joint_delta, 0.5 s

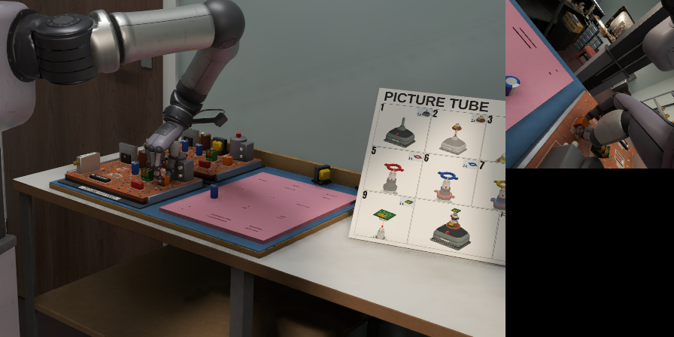R joints 105 46 44 93 134 78 46, 382 -189 50, -2 1 -100, -94 34 3, 3, tips 13 28 104, 13 50 105, 6 38 53, -8 35 47. Torso joints 743. Base. Camera -1088 -855 550, 91 29 -28, 31 -95 3

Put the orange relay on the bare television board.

R477491499483498488488497t505537478i508464476m500500500r499501500 B500500500
